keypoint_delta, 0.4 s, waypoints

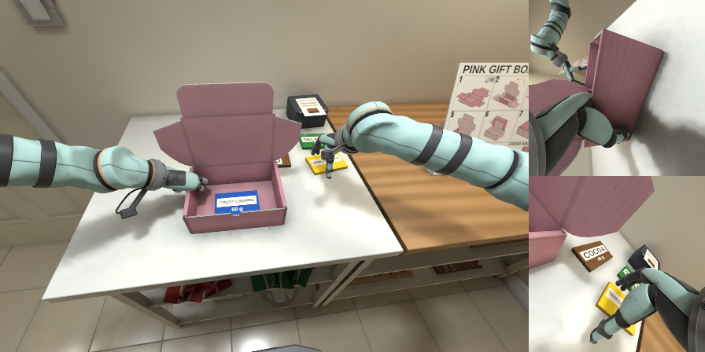R 165 401 417, -1 100 0, -23 0 97, 79, tips 12 -6 104, 18 85 105, 3 85 105. L -166 439 352, 2 87 50, -100 6 -6, 5, tips 13 -28 104, 18 -45 105, 4 -46 104. Base. Head -8 38. Camera 1322, 2 74 67, 100 -2 0

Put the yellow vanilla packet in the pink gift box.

R535519557505501507496499495t500500500i500499500m500500500 L500501500505498501495499500t501489497i499508497m499502499 B500500500
